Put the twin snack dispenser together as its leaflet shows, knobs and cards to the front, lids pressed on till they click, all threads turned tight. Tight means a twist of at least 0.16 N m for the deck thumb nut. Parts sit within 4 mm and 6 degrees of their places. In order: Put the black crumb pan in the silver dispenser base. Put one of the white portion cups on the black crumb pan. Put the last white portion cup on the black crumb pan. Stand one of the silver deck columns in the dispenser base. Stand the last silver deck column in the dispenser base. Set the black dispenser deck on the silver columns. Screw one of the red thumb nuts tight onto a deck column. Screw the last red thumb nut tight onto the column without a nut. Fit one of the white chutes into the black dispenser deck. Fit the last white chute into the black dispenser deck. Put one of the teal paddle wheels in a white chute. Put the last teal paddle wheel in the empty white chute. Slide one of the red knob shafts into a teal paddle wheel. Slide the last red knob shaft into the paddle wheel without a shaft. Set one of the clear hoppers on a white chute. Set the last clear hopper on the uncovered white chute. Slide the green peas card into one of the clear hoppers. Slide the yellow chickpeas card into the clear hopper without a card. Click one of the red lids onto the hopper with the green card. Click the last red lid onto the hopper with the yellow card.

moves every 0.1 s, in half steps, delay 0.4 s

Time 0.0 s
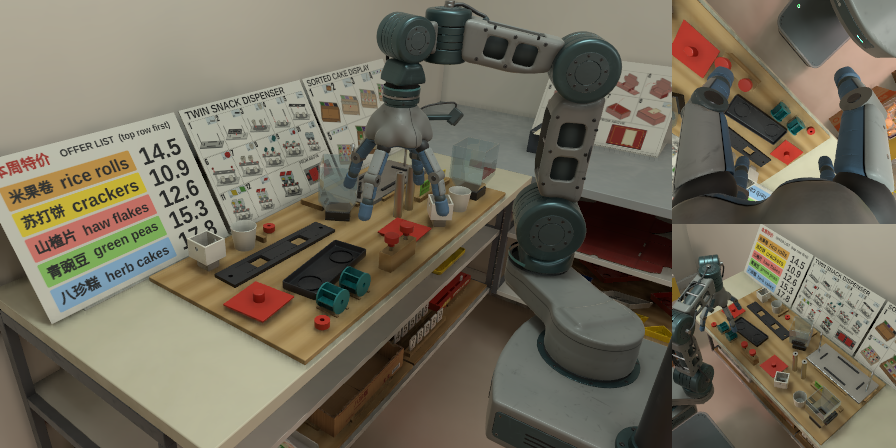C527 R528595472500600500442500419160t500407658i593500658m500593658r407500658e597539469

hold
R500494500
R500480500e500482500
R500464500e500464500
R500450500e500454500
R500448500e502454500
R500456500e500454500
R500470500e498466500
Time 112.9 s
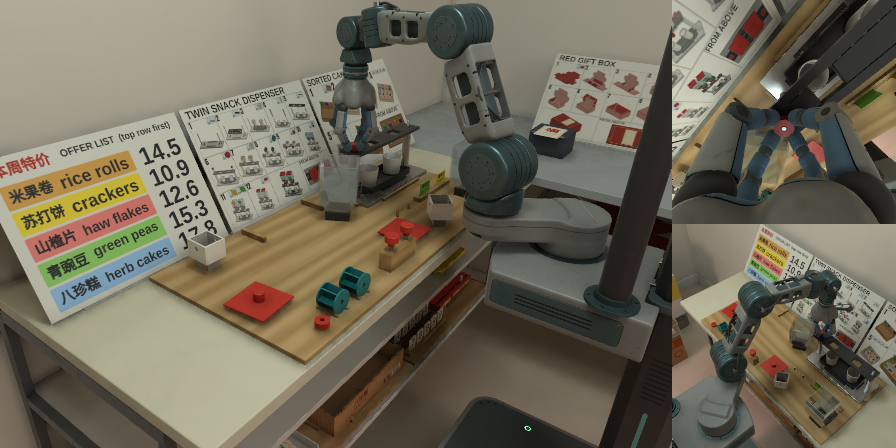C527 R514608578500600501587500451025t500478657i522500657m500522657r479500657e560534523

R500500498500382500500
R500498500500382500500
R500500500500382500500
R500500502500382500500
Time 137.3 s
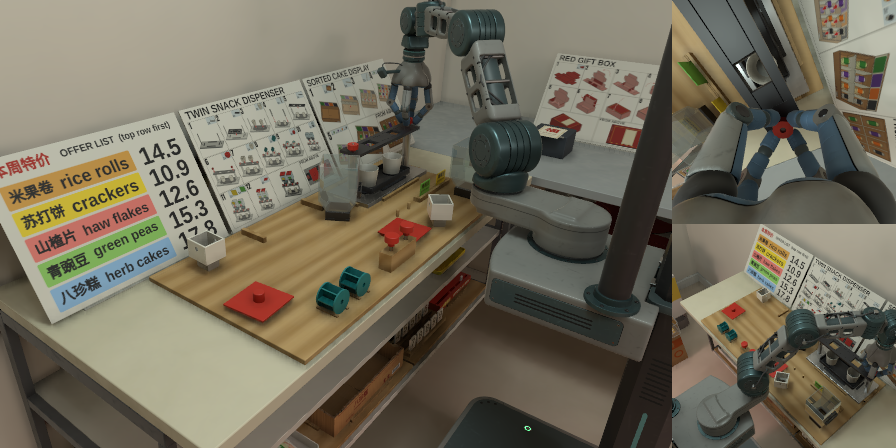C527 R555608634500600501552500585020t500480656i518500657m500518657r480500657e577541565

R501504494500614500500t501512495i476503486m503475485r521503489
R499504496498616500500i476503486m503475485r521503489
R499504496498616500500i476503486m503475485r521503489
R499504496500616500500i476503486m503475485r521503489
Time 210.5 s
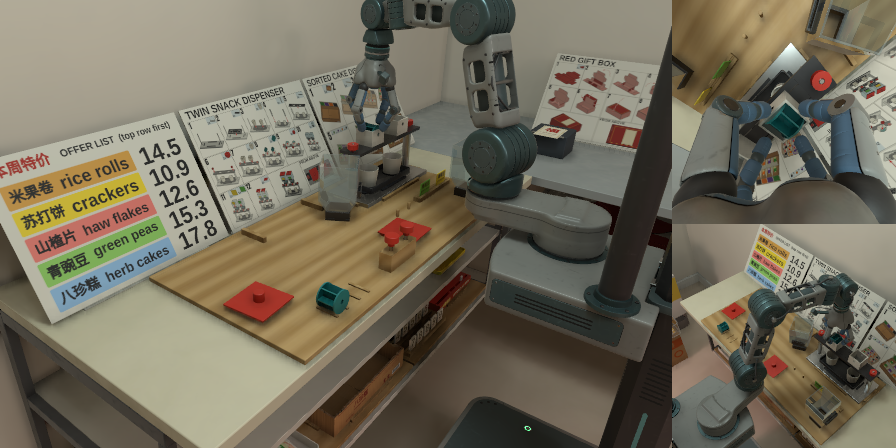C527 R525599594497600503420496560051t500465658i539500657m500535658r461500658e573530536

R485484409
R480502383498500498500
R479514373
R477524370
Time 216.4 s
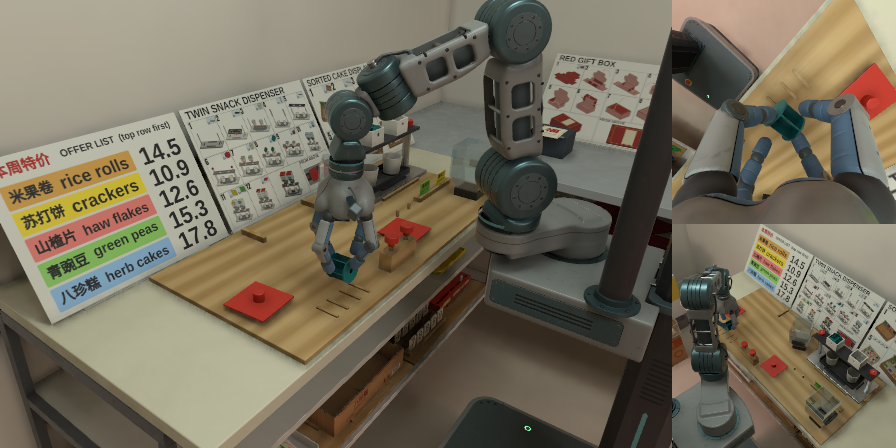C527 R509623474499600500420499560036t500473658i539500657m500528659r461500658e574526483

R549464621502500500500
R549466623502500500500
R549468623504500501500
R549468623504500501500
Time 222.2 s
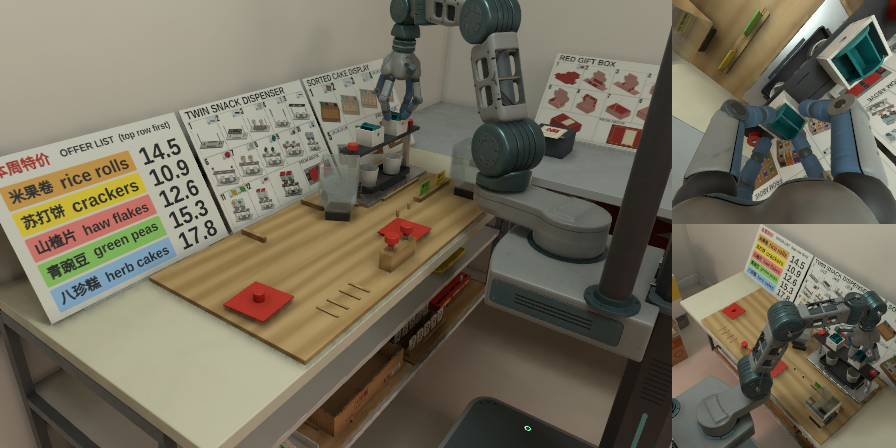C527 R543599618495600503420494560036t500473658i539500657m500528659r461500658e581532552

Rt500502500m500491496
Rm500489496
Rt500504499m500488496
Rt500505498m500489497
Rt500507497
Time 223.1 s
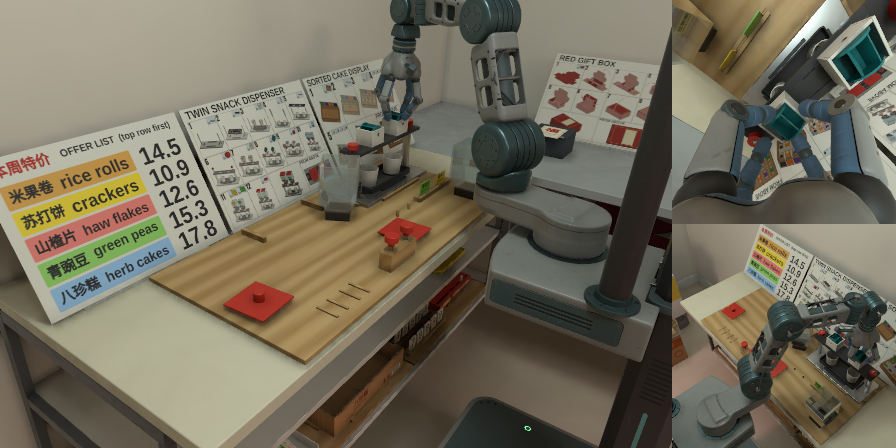C527 R544599618495600503420494560036t500472658i539500657m500528658r461500658e581532552

Rt500498501m500504500
Rt500503502
Rt500505501m500500501
hold
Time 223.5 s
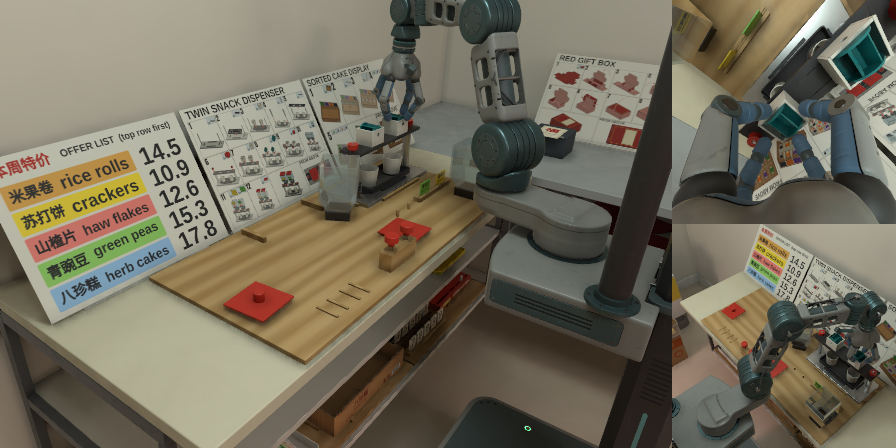C527 R544599618495600503420494560051t500463656i539500657m500532657r461500658e581532552

Rt500502500
hold
hold
hold
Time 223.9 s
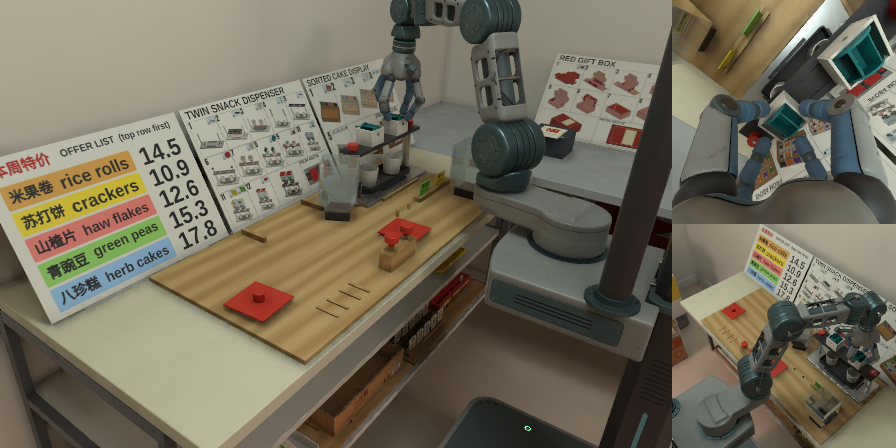C527 R544599618495600503420494560052t500464658i539500657m500535657r461500658e581532552

R498478498t500503500i495500500m500497500r506500500
R495458487502500500500
R484456453512498501500i495500500
R467468417520494500500t500502499i497500499m500496499r503500499
R457484388531492501500t500500499i497500500m500499500r502500500
R455500378537490500500t500499500i498500500
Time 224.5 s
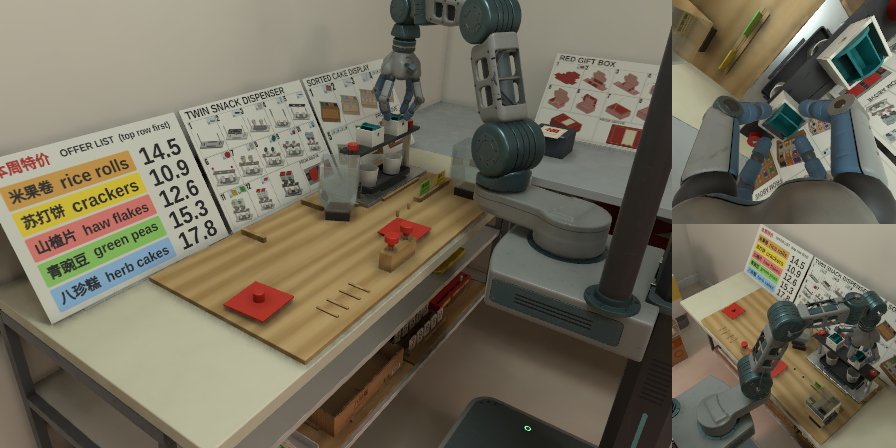C527 R543596617495600504420494560048t500467658i537500658m500534658r463500658e581531551

R458508374537490500500m500501500
R456514374535490497500t500500501
R455518376531490490500
R453520375524490483500
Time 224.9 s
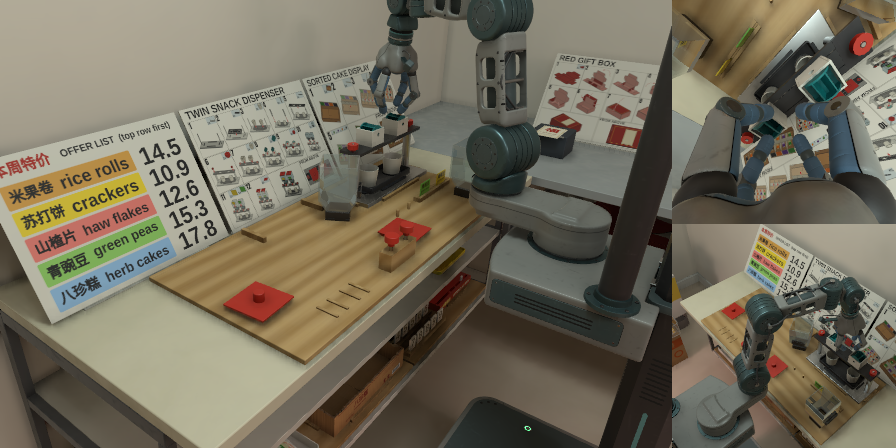C527 R536591600493598520418483555043t500469657i533500657m500531657r467500657e583526524

R451520375516492475500
R451522377513494470500
R451524379511496468500
R451524379510498465500
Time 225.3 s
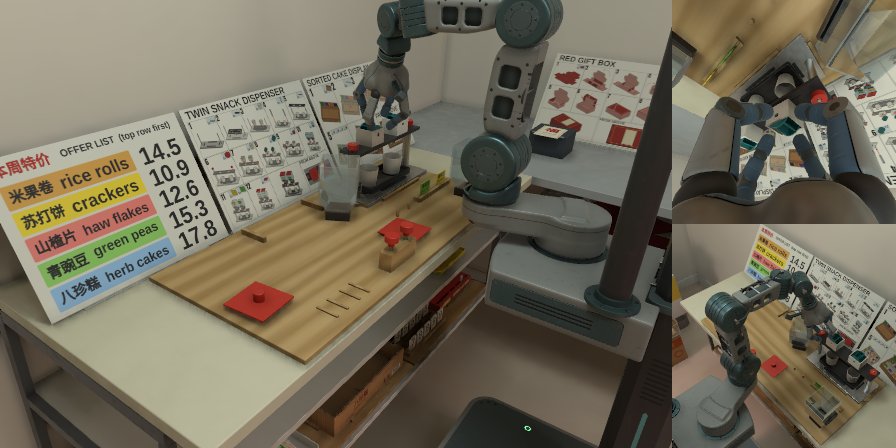C527 R527594574493590542413474542045t500468658i532500657m500532657r468500658e586526504

R456524390506498471500
R461526406505500477500
R474522431503500486500
R482520453
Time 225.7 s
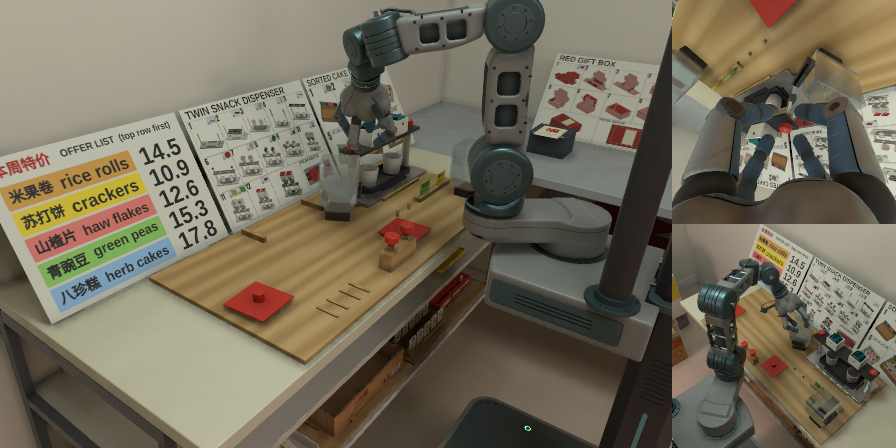C527 R517598549509586550408488537045t500468658i532500657m500532657r468500658e567527494

R493512476
hold
R500500500500500500500
hold
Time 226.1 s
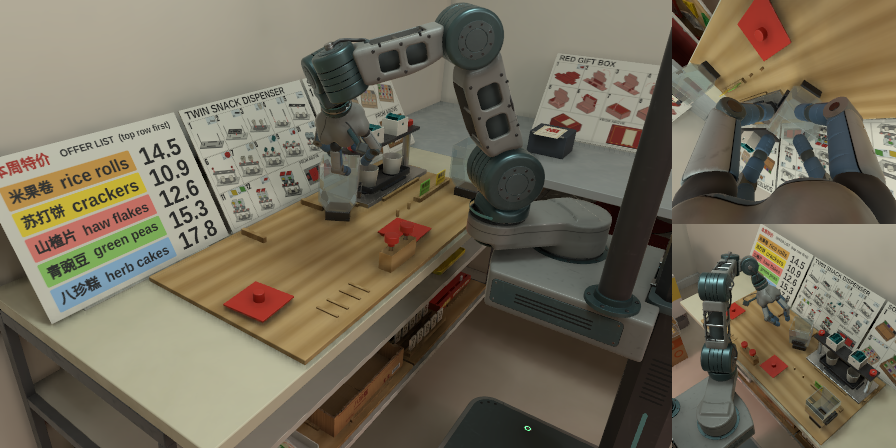C527 R510602531520582553407500536045t500468658i532500657m500532657r468500658e553532485

Rt500499500i509500500m500501500r506500501
Ri515500503r509500499
Ri515500503r514500495
Ri515500502r514500494
Ri515500501r514500494
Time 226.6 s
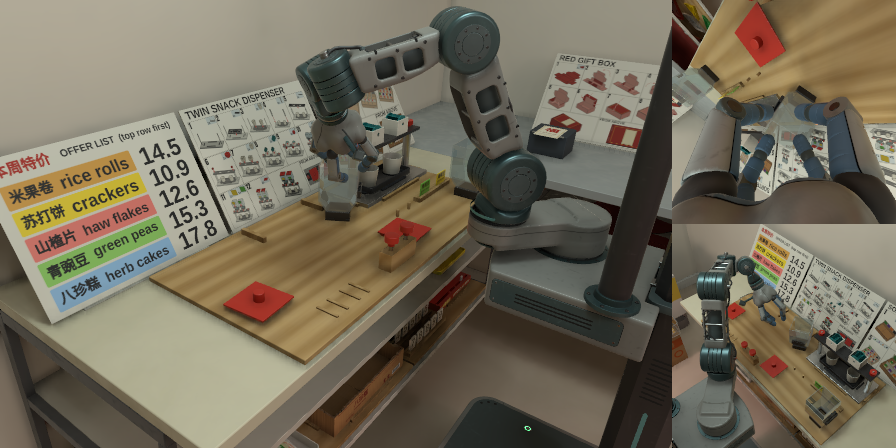C527 R509603529521582554407500536045t500468658i532500657m500532657r468500658e553532485

Ri515500500r513500493
Ri515500500r513500493
Ri515500499r512500492
Ri515500498r512500491
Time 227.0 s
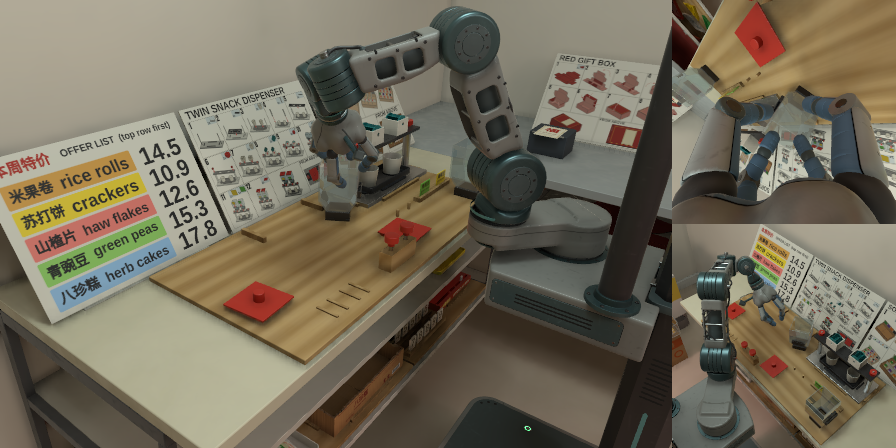C527 R509603529521582553407500536046t500467658i549500660m500533657r482500654e553532485

Ri515500498r511500491
Ri515500497r511500491
Ri515500496r510500490
Ri515500496r510500490
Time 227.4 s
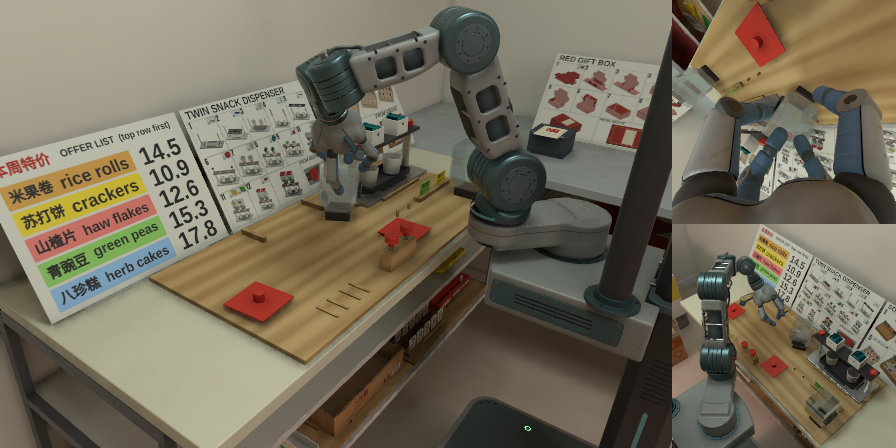C527 R509603529521582553407500536046t500467658i567500660m500533657r497500645e553532485

Ri515500495r509500489 B499500500
Ri515500494r509500489 B491500500
Ri514500494r508500489 B477500499
Ri514500493r507500489 B463500499
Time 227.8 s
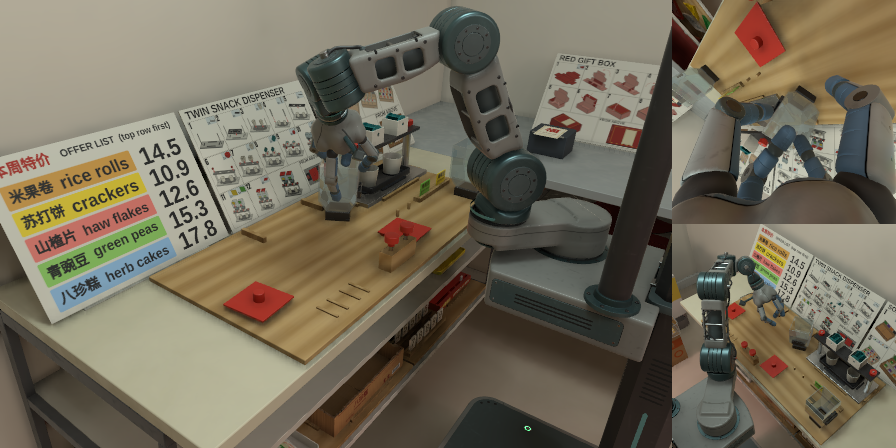C527 R509603529521582553407500536046t500467658i585500656m500533657r510500634e553532485

Ri511500494r505500490 B453500498
Ri509500495r503500492 B447500498
Ri506500497r502500493 B446500498
Ri505500498r501500494 B451500498
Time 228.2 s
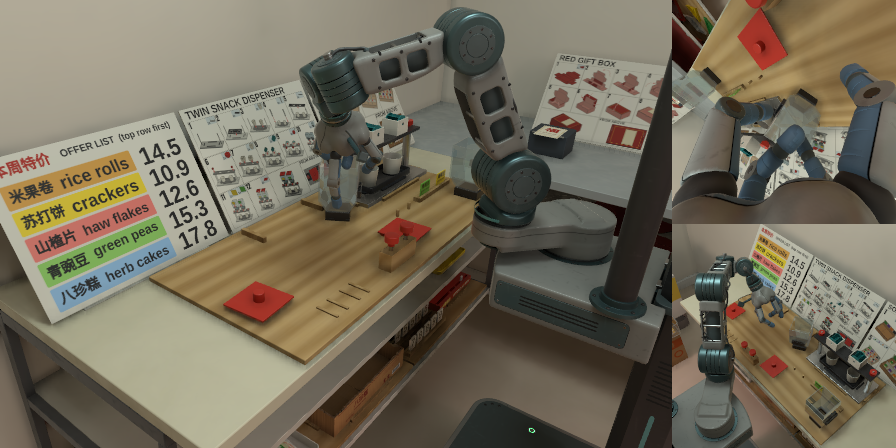C527 R515604525521582553407500536046t500467658i602500650m500533657r520500622e561532479

Ri504500498r501500494 B461500498
Ri505500497r500500494 B475500498
Ri505500497r500500495
Ri505500497r500500495
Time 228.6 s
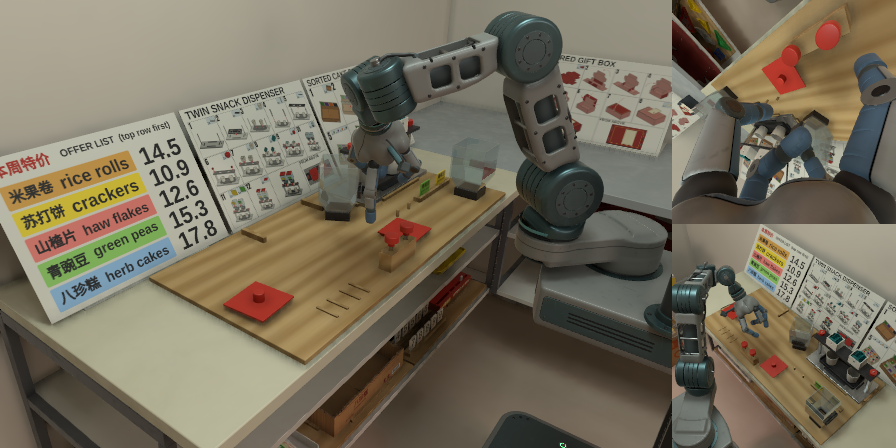C527 R534603512521582553407500536046t500467658i612500645m500533657r524500612e579532466

Ri504500497r500500495
Ri504500497r499500495
Ri504500497r499500495
hold
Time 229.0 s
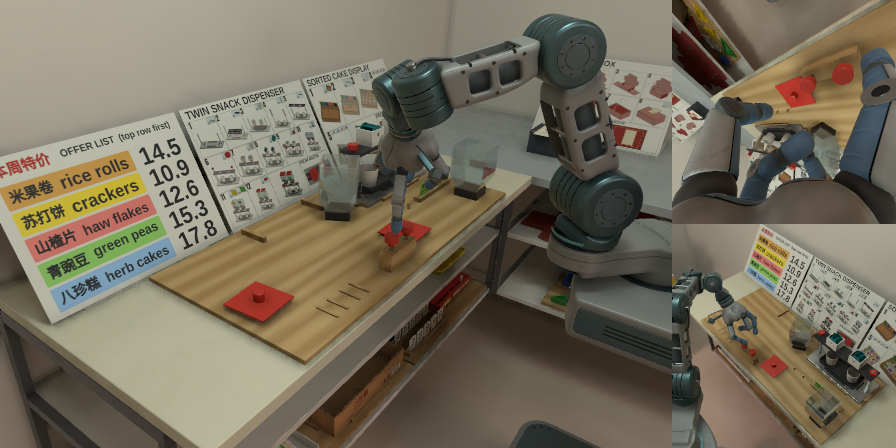C527 R541603507521582553407500537046t500467658i618500642m500533657r524500605e584532463

Ri504500497
Ri504500497
hold
hold
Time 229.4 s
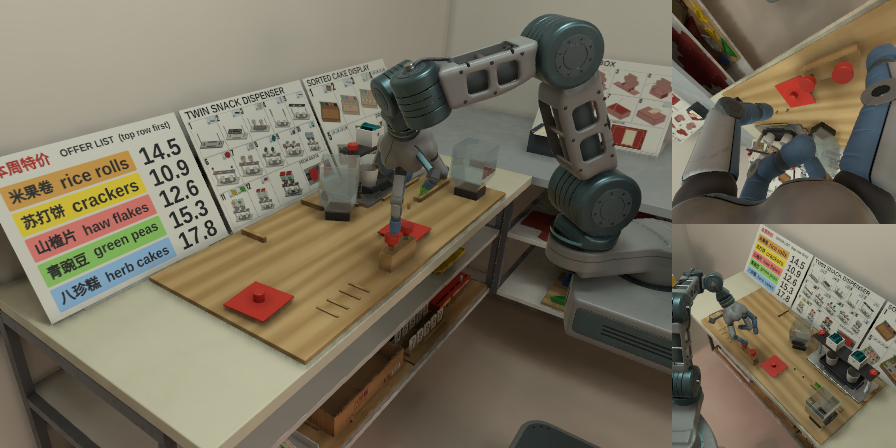C527 R541603507521582553407500537046t500467658i622500639m500533657r524500600e584532463

hold
hold
hold
hold
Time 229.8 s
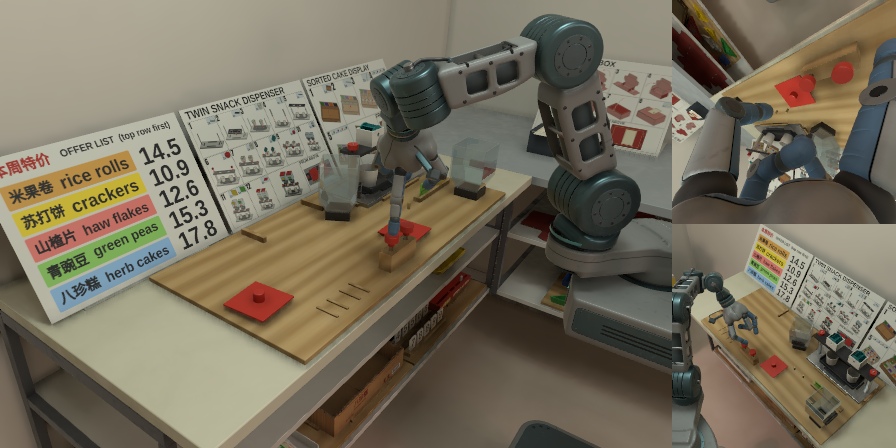C527 R541603507521582553407500537046t500467658i626500636m500533657r523500599e584532463

hold
R500514500
R500530500
R500546498
R498556498
R498562500
R500566500
R500560500
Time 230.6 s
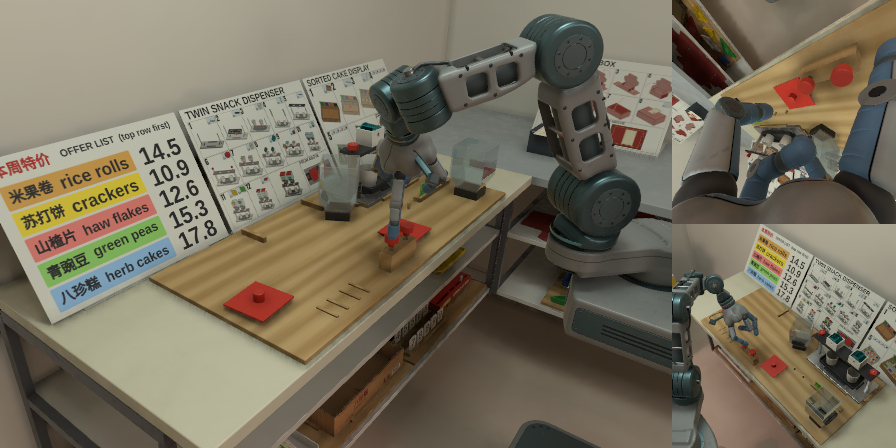C527 R541608507521582553407500537046t500467658i626500636m500533657r523500598e584532463

R500552498
R500540500
R502528500
hold
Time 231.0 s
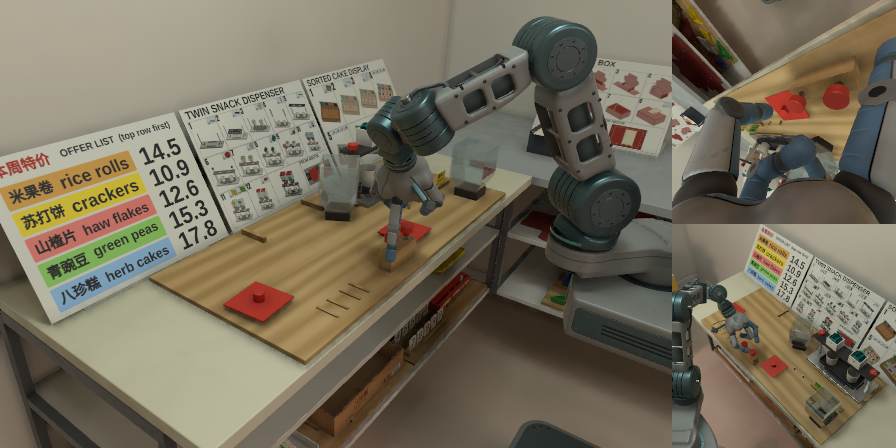C527 R541621507522581554407500537046t500467658i626500636m500533657r523500598e581534463

R500502500
hold
hold
R500500500t500511500m500494501
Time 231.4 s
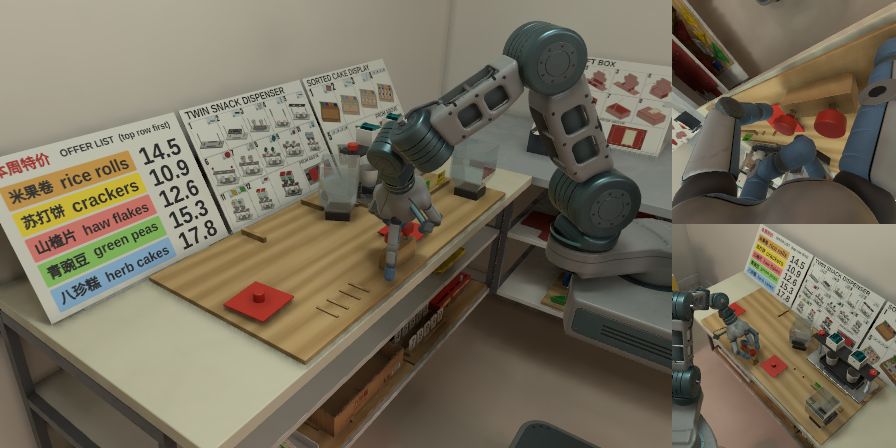C527 R541629507522582553407500537046t500467658i626500636m500533657r523500598e579535463

Rt500512500
Rt500511500m500494501
Rm500492500
Rm500492499
Rt500501499m500493499
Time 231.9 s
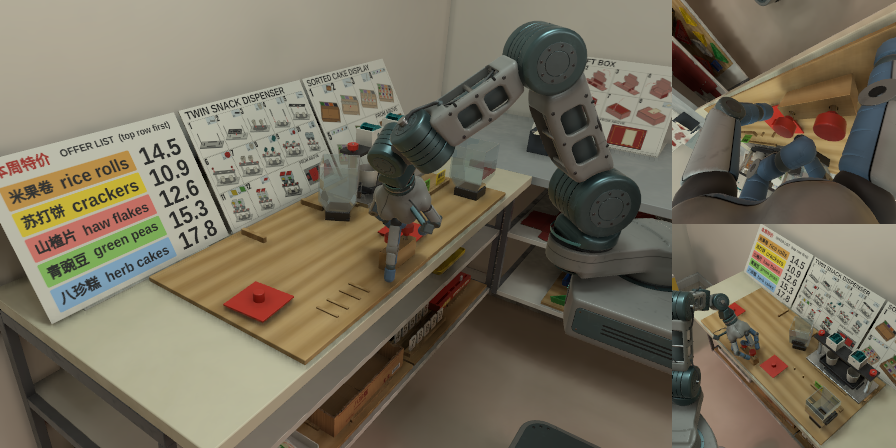C527 R541629507521582553407500537039t500472658i626500636m500530658r523500598e579535463

Rt500502498m500490497
Rt500503498m500489496
Rt500505497m500488495
Rt500507497m500487494
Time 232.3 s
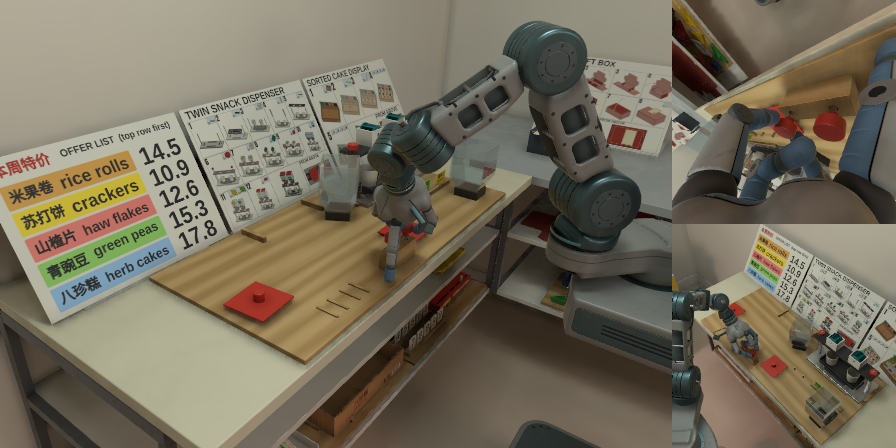C527 R541629507521582553407500537026t500479658i626500636m500524659r523500598e579535463

Rt500510496m500487494
Rt500512496
R500496500
R500478500
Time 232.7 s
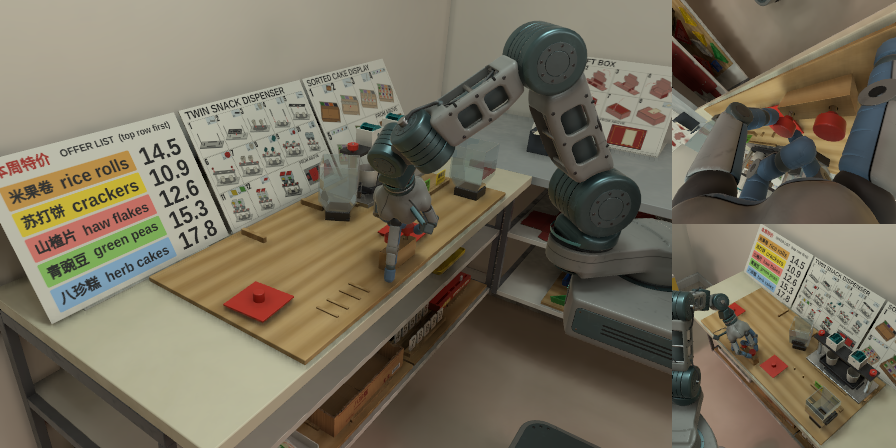C527 R541629507521582553407500537025t500478658i626500636m500521658r523500598e579535463

R500458500
R502446500t500501499m500496498
R501440504502502502500m500493497
R499440524502506511500m500491496
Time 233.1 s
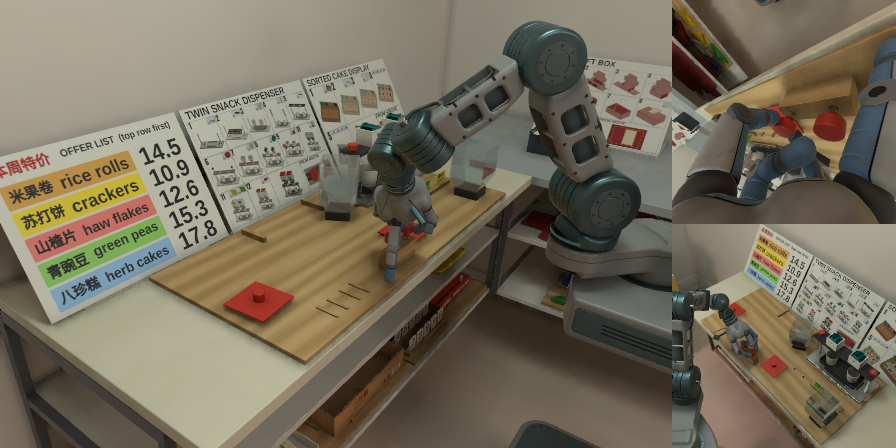C527 R541628507521582553407500537024t500480658i626500636m500522658r523500598e580535463

R498442549504514521500t500503498m500489495
R497456579506526536500t500506498m500487494
R496470595508534547500t500509497m500487494
R497484600507538555500
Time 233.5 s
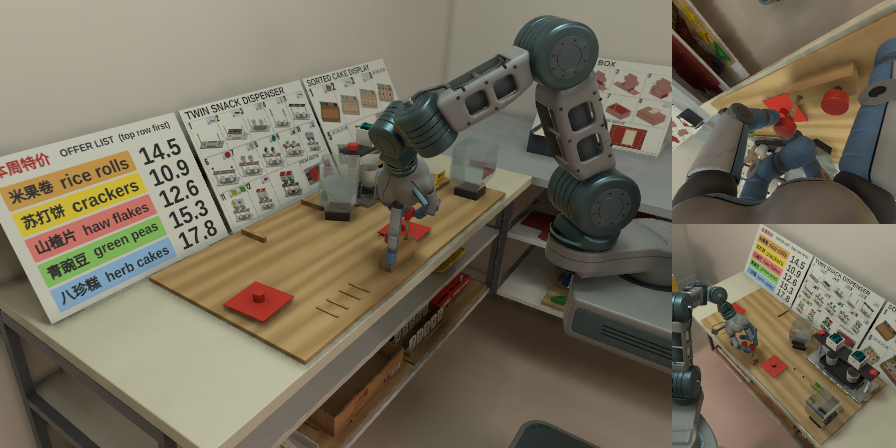C527 R541617507520582553407498537025t500478658i626500636m500522658r523500598e585532464

R497490598502538558500
R500494594499536559500t500504499m500499500
R505498591497536561500t500506498m500498500
R510498588493536562500t500508497
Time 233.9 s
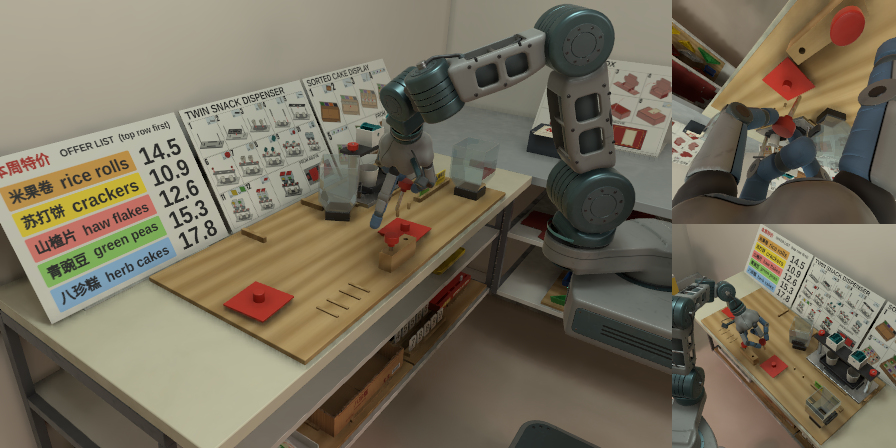C527 R539608525507584554421472554024t500478658i626500636m500521657r523500598e595528473

R514498587489536561500t500509496m500494498
R520498586487536559500t500509495m500490496
R527498584487536559500m500486494
R534498581483534558500
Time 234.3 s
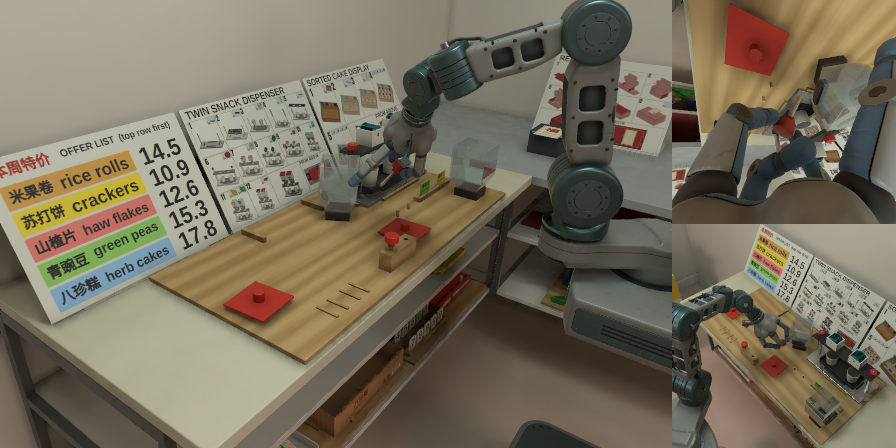C527 R539607545486583554457446572025t500479658i626500636m500523659r523500598e606526480

R539500582481532559500
R545500584477532558500
R550500580475530558500
R556500582473528558500t500497502m500492497
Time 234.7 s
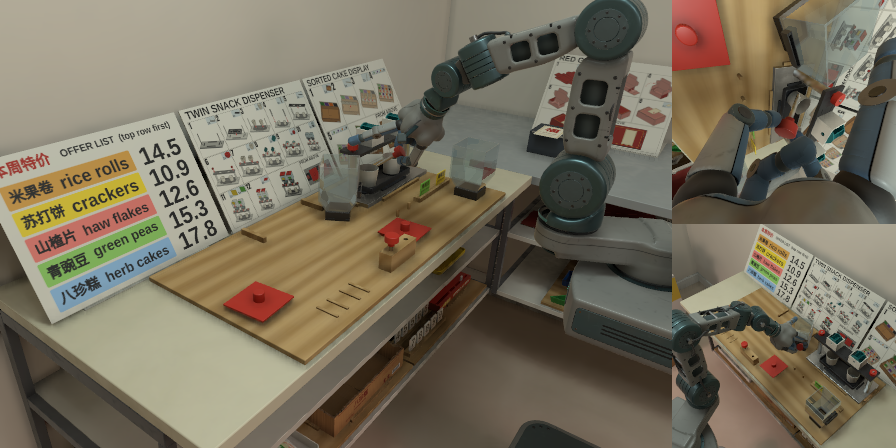C527 R543607563466577554503444583024t500482656i626500636m500525659r523500599e614526485

R561500587471528557500t500496503m500490495
R559498587475522550500t500496503m500488495
R552498581479514538500t500500501m500488494
R537500565487506522500t500506498m500489495
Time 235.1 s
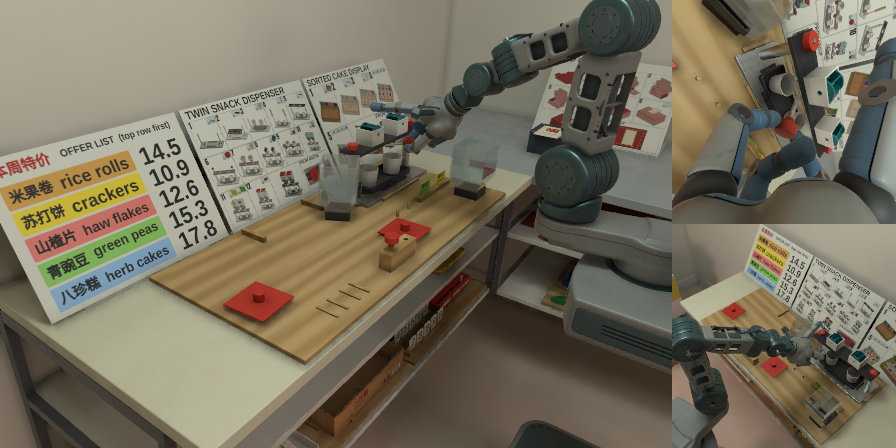C527 R552606580448568552542467585024t500481656i626500636m500524659r523500599e620526495

R522500550496502509500t500511494m500491496
R507500526
Rt500507496m500503501
Rt500509496m500502501
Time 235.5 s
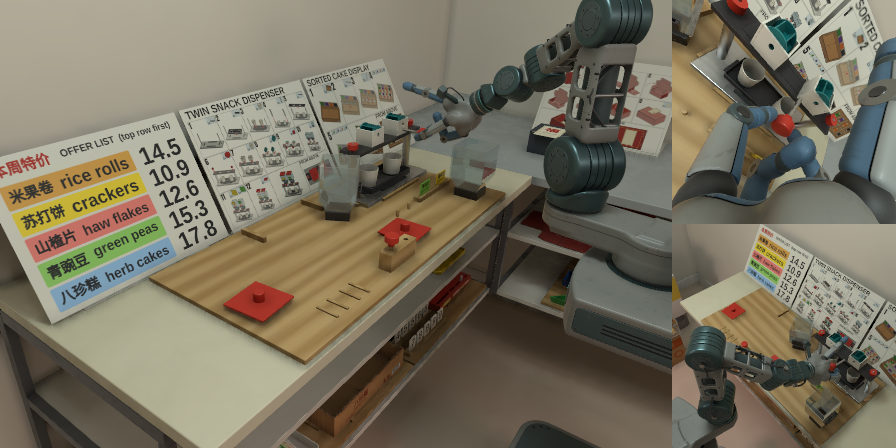C527 R564606598436558550560498580025t500474661i626500636m500518656r523500599e625526514

Rt500510496
Rt500510496m500496499
Rt500508498m500490497
Rt500504499m500486494
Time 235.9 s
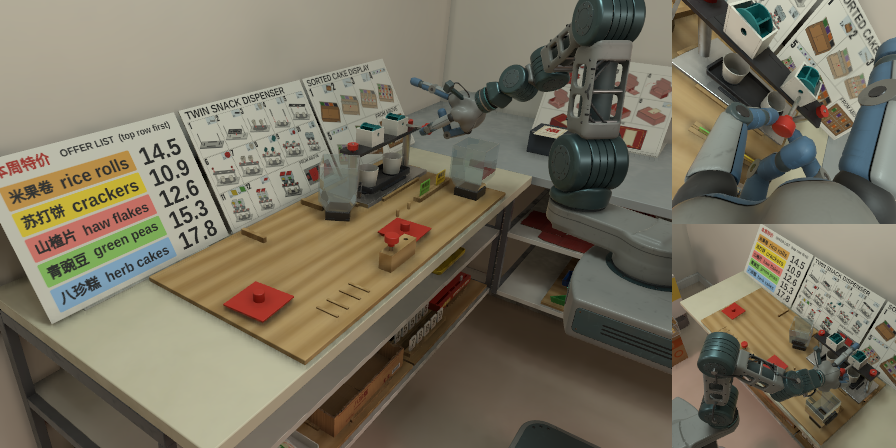C527 R565606603435557549560500580025t500478658i626500636m500522658r523500599e625527518

hold
hold
R497500497502508502500
R493502494503514505500
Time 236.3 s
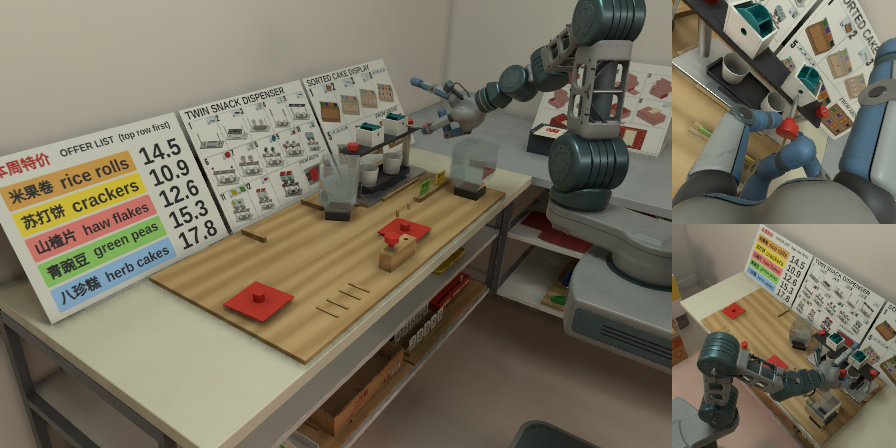C527 R565606602435557549560500580024t500484656i626500636m500527660r523500599e625527517

R485502493503516505500
R484502499503516503500
R482500506502512500500
R483500511
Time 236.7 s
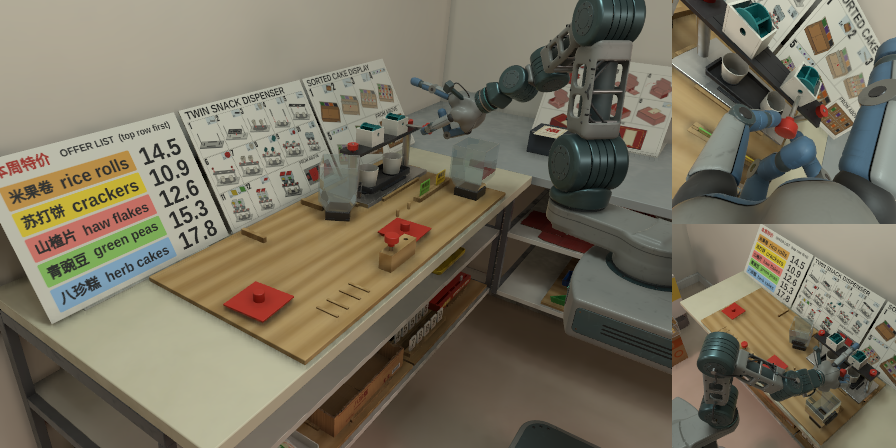C527 R565606602436556552563500578024t500481657i626500636m500525659r523500599e624527515

R482500515
R481500514
R481498514
R481500514
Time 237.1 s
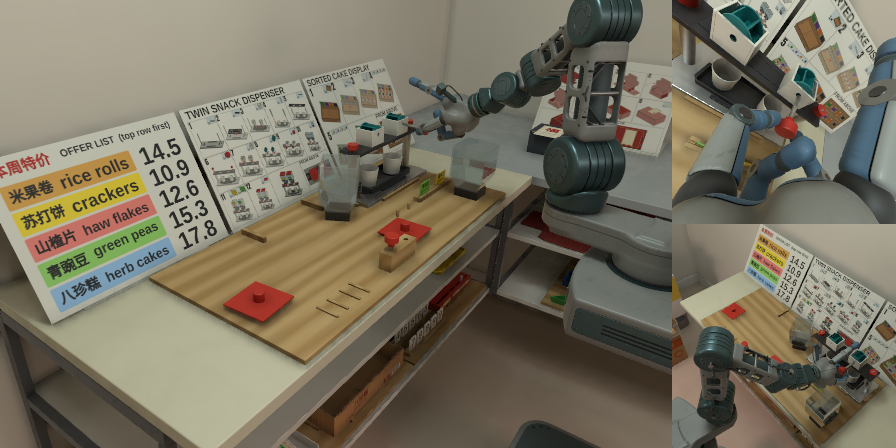C527 R561606603440554559570500572024t500481657i626500636m500525659r523500599e620527513

R482500515
R482500515
R483498511
R486500509
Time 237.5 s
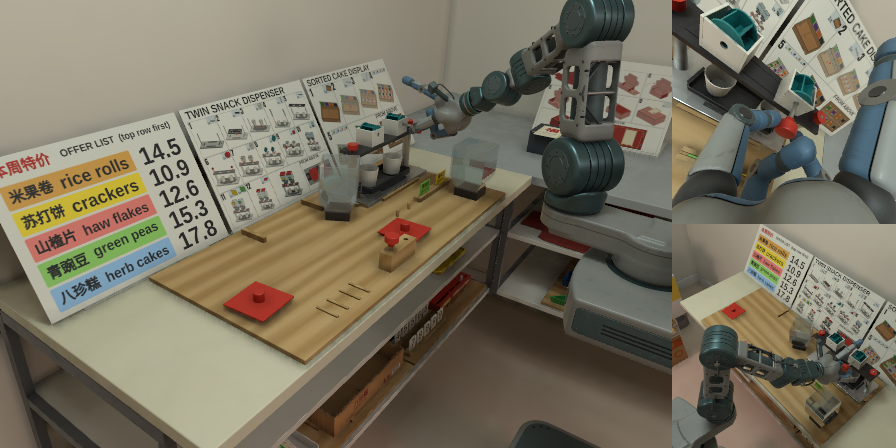C527 R557606606440554559570500572024t500481657i626500636m500525659r523500599e618527516

R488500508
R490500506
R495500505
hold
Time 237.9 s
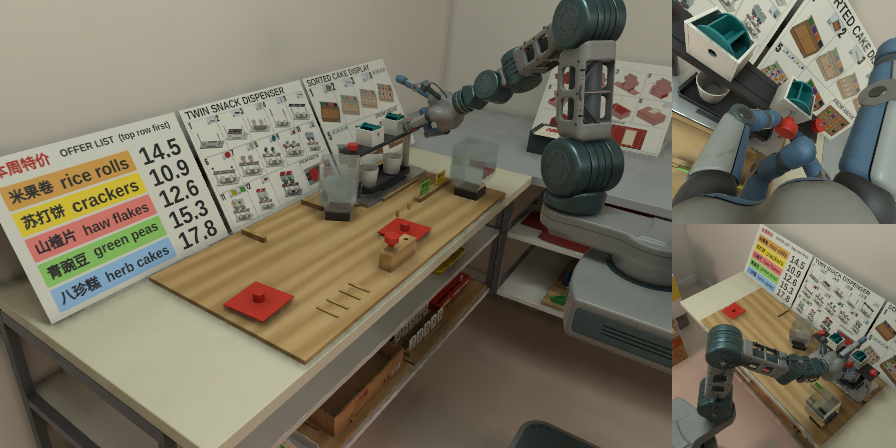C527 R553606608440554559570500571024t500481657i626500636m500525659r523500599e616528519

hold
hold
Rt500492498m500506499
hold
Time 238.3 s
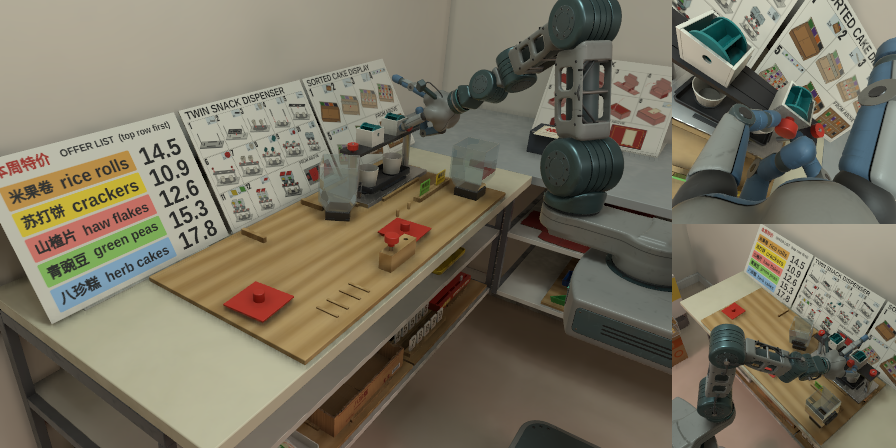C527 R552606610440554559570500572024t500481657i626500636m500525659r523500599e616529520

Rt500492497
Rt500487500m500508500
Rt500489502m500508500
Rm500506500
hold
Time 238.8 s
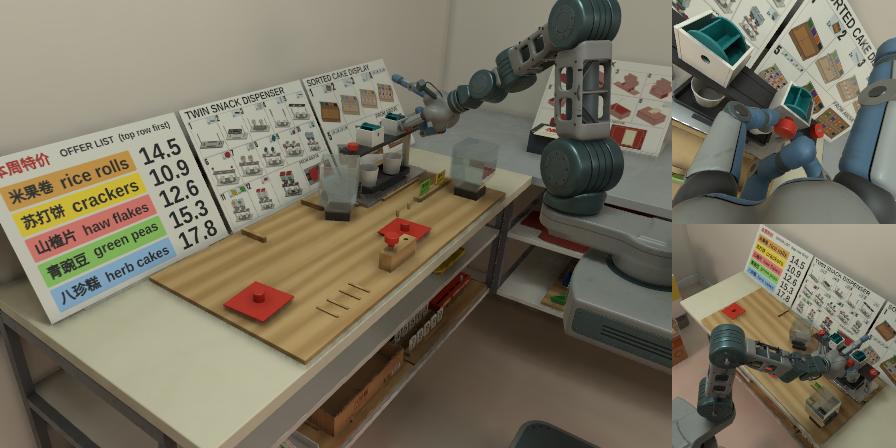C527 R552606610440554559570500571035t500475655i626500636m500529658r523500599e616529520

hold
hold
R508480490
R518458475497498495500
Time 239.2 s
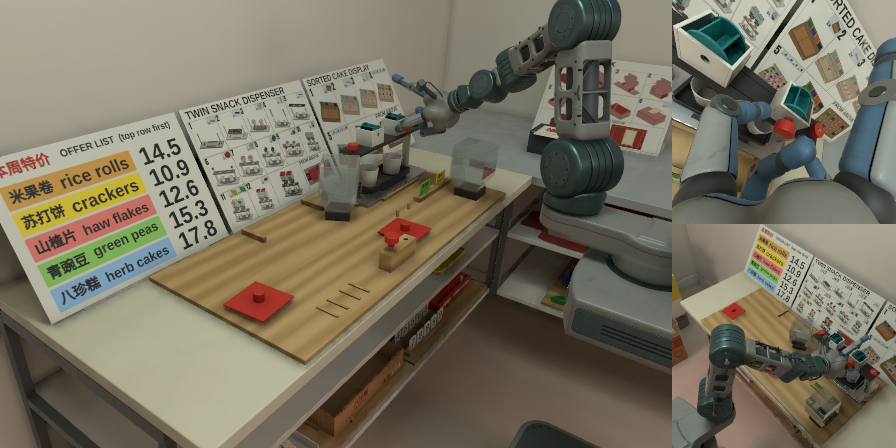C527 R552606610440554559570500571054t500463657i626500636m500537658r523500599e616529520

R525444450491498484500
R526444426486498472500
R522458398481496463500
R518478381477494456500e500500404
R509498373473494453500
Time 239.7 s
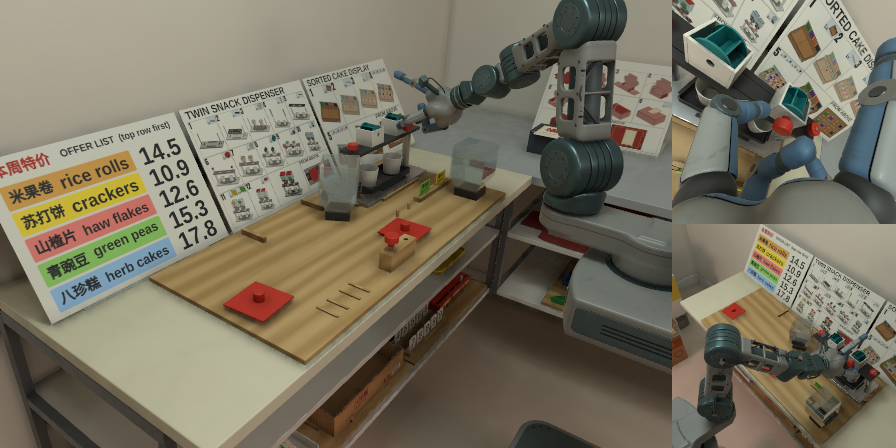C527 R554600606441557558569499572055t500463657i626500636m500537658r523500599e618526510

R504512370470492450500
R496520370468492448500
R489522371468490448500
R477524370466490448500
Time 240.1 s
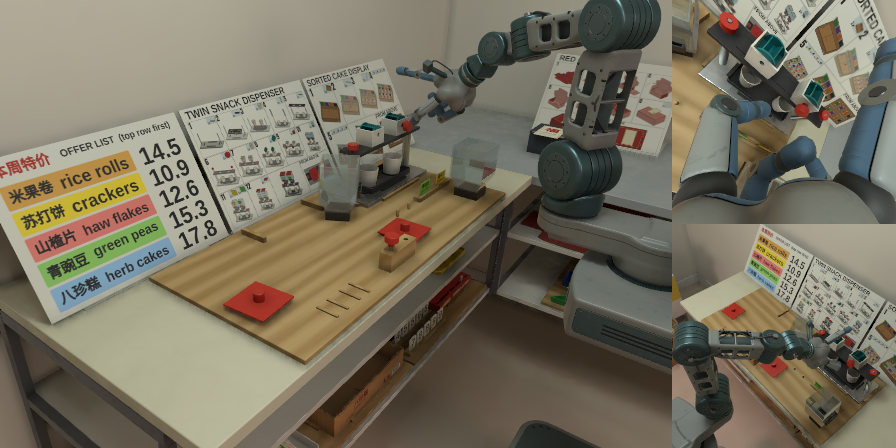C527 R560594584457577547566491575055t500463657i626500636m500537658r523500599e620526490

R468526372464490449500
R455528376464490451500
R449528378463490453500
R440528381462490457500
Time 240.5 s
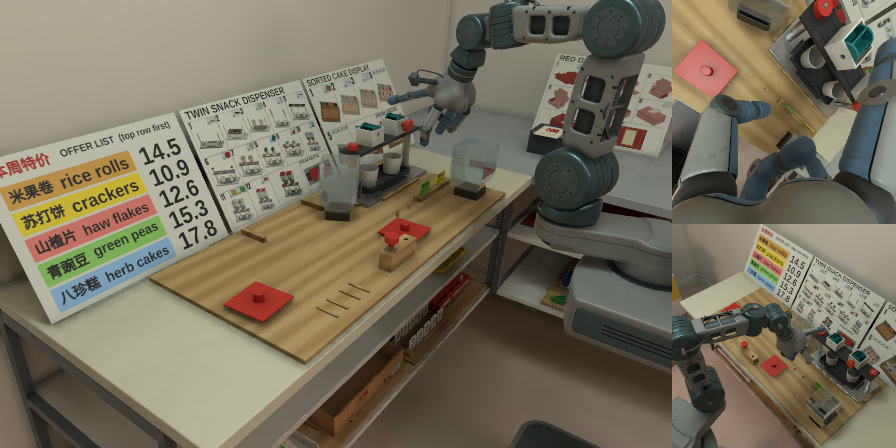C527 R559598556486596526556486582055t500463657i626500636m500537658r523500599e614526486

R431530385461492463500
R430534391463494463500
R435536396468494460500
R442538408477492466500
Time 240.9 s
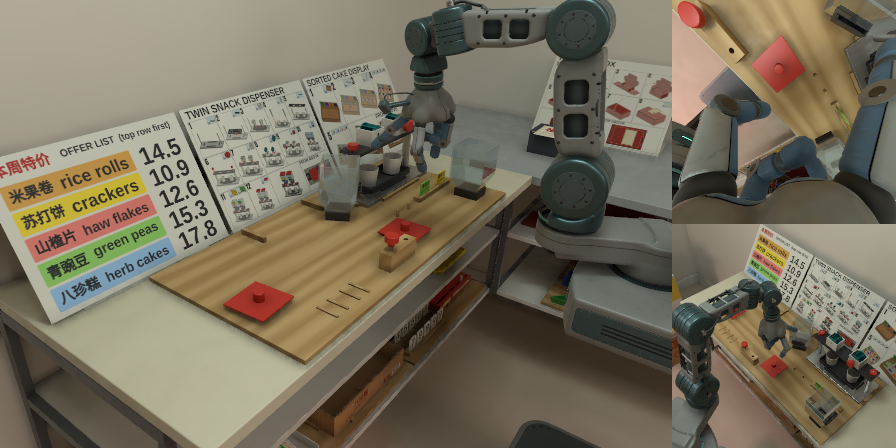C527 R551603530519598501546490588055t500463657i626500636m500537658r523500599e593529491

R446540419487492475500
R462542441493496486500
R480540469
R492524488498500500500
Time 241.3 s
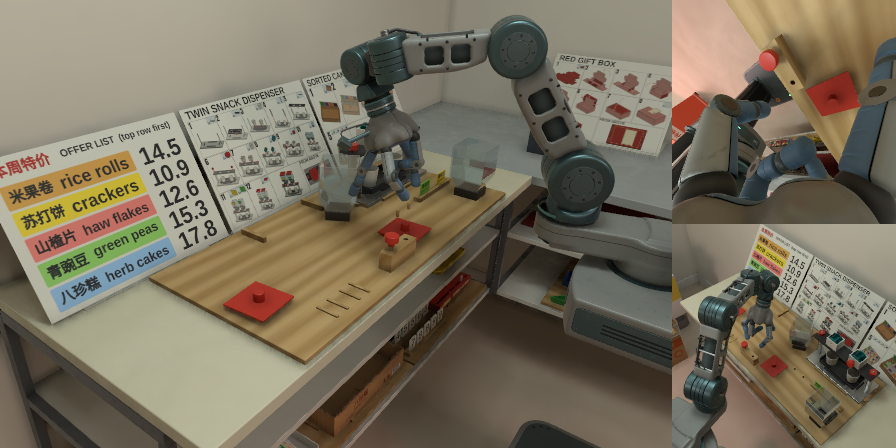C527 R538610507545587481540499592055t500463657i626500636m500537658r523500599e572542498

R497510493
R498502498
hold
hold
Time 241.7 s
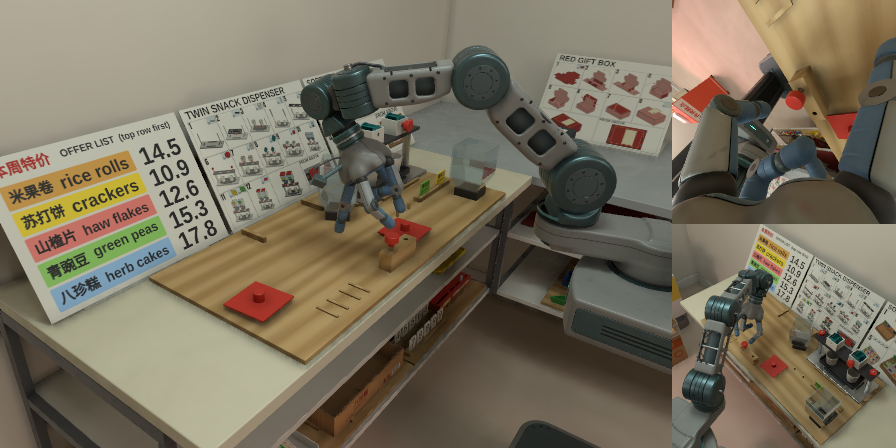C527 R532618496553582479537500593055t500463657i626500636m500537658r523500599e563550493

hold
hold
hold
hold
R500512502
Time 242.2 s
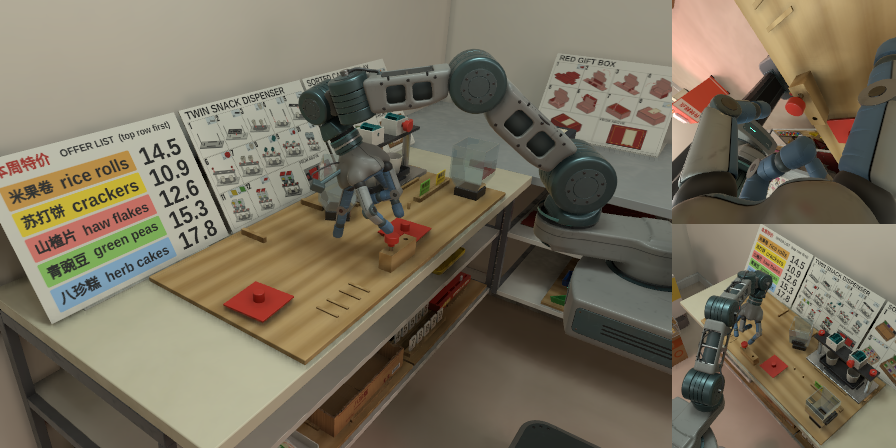C527 R531619496554582479536500593055t500463657i626500636m500537658r523500599e563551493

R500526502
R500536500
R500540500
R500534500
R500524500
R502512500
